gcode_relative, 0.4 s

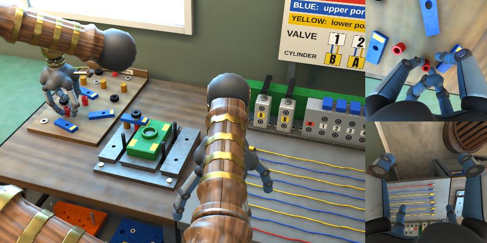R 620 -162 223, 0 0 -100, 0 100 0, 195, tips 0 -110 179, 109 0 179, 0 109 179, -109 0 179. L 344 589 53, -1 0 -100, 39 -92 0, 0, tips 0 45 179, 19 1 183, 0 26 113, -19 0 183. Base. Camera 328 -757 952, 25 75 -61, 94 -34 -3

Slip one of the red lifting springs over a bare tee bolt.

T2 G91 G1 X0.4 Y-0.9 Z14.2
T2 M100 (index) -1.0 -0.5 0.2
T2 M100 (ring) 1.1 0.0 0.1
